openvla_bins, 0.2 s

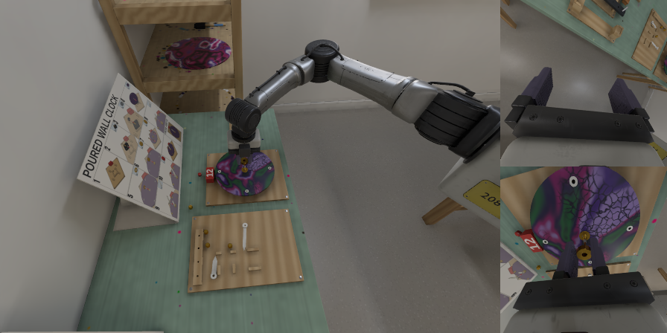R -20 -28 755, -1 62 78, 100 -7 6, 23. L 402 382 191, -59 48 65, -31 -88 37, 94. Base. Camera 659, 1 -62 -79

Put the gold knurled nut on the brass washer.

128 129 130 128 128 128 0 128 128 128 128 128 128 255 128 128 128
